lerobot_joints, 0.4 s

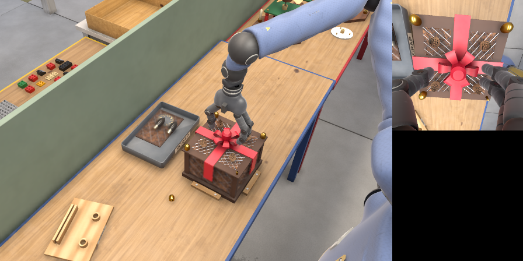R joints 131 49 -127 123 -72 19 -27, 634 -299 215, 0 1 -100, -99 -11 0, 94, tips 0 -59 177, 15 58 178, -15 57 178. Torso joints 635. Base. Camera 172 504 1161, 41 -56 -72, -79 -61 2
{"j1.pos": 130.8, "j2.pos": 48.6, "j3.pos": -126.6, "j4.pos": 123.3, "j5.pos": -72.2, "j6.pos": 19.0, "j7.pos": -26.8, "grip.pos": 62, "thumb_x.pos": 0.0, "thumb_y.pos": -59.2, "thumb_z.pos": 176.7, "index_x.pos": 15.2, "index_y.pos": 57.6, "index_z.pos": 178.2, "middle_x.pos": -15.2, "middle_y.pos": 57.5, "middle_z.pos": 178.3, "t1.pos": 635.0, "forward.pos": 0.0, "left.pos": 0.0, "turn_left.pos": 0.0}

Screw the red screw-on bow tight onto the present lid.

{"j1.pos": 132.9, "j2.pos": 53.1, "j3.pos": -127.6, "j4.pos": 127.0, "j5.pos": -74.0, "j6.pos": 18.4, "j7.pos": -27.8, "grip.pos": 62, "thumb_x.pos": 0.0, "thumb_y.pos": -58.9, "thumb_z.pos": 176.6, "index_x.pos": 15.2, "index_y.pos": 58.0, "index_z.pos": 178.2, "middle_x.pos": -15.2, "middle_y.pos": 57.9, "middle_z.pos": 178.2, "t1.pos": 635.2, "forward.pos": 0.0, "left.pos": 0.0, "turn_left.pos": 0.0}
